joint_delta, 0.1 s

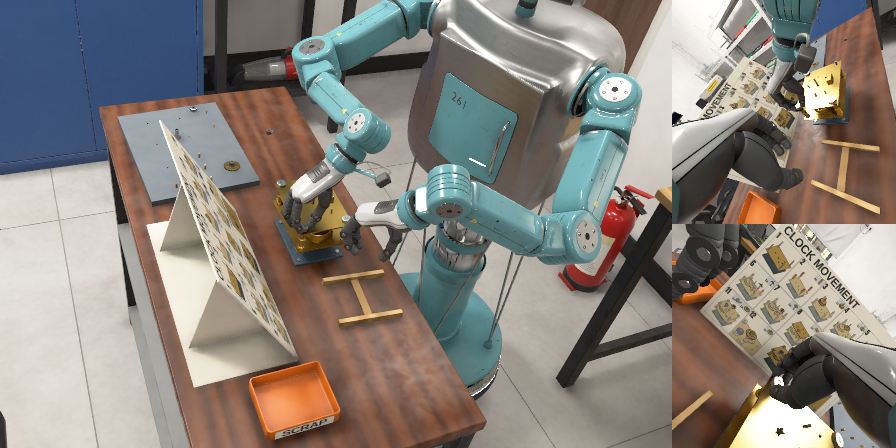R joints 77 13 -78 90 31 -95 86, 565 -41 970, 6 -1 -100, 95 -29 6, 9, tips 15 35 124, 24 59 125, 6 59 125. L joints 65 25 -38 84 71 -87 -26, 559 124 1031, -1 0 -100, -42 91 0, 33, tips 16 -23 124, 21 -71 126, 4 -71 126. Torso joints 329. Base. Camera 1267 646 1892, -55 -48 -68, -73 67 12

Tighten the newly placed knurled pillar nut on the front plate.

R501493502491502491503501t500499500i500501500m500501500 L500500500500500500500501t500501500i500500500m500500500 B500500500
